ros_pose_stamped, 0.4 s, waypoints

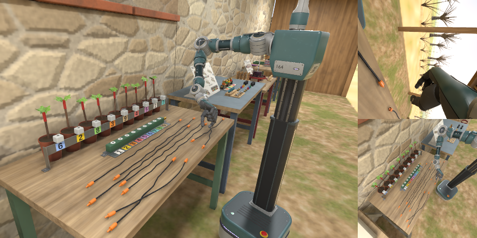R 390 -215 130, 74 30 -61, -36 93 4, 10, tips 15 29 125, 15 64 125, 6 44 75, -10 40 66, -21 39 59. Base. Camera 1223 388 558, -67 -64 -37, -71 70 6
pose: {position: {x: 0.3899, y: -0.2154, z: 0.1297}, orientation: {x: -0.155, y: 0.883, z: 0.096, w: 0.433}}
gripper: {position: 0.0097}
thumb: {thumb_x: 0.0148, thumb_y: 0.0291, thumb_z: 0.1248}
index: {index_x: 0.0153, index_y: 0.0639, index_z: 0.1252}
middle: {middle_x: 0.0061, middle_y: 0.0436, middle_z: 0.0748}
ring: {ring_x: -0.0101, ring_y: 0.0400, ring_z: 0.0662}
little: {little_x: -0.0210, little_y: 0.0392, little_z: 0.0595}
base: {forward: 0.0000, left: 0.0000, turn_left: 0.000}

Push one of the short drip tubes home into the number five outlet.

pose: {position: {x: 0.3932, y: -0.2158, z: 0.0492}, orientation: {x: -0.151, y: 0.884, z: 0.095, w: 0.433}}
gripper: {position: 0.0096}
thumb: {thumb_x: 0.0147, thumb_y: 0.0292, thumb_z: 0.1248}
index: {index_x: 0.0146, index_y: 0.0642, index_z: 0.1253}
middle: {middle_x: 0.0060, middle_y: 0.0435, middle_z: 0.0750}
ring: {ring_x: -0.0102, ring_y: 0.0401, ring_z: 0.0667}
little: {little_x: -0.0210, little_y: 0.0395, little_z: 0.0593}
base: {forward: 0.0001, left: 0.0000, turn_left: 0.000}
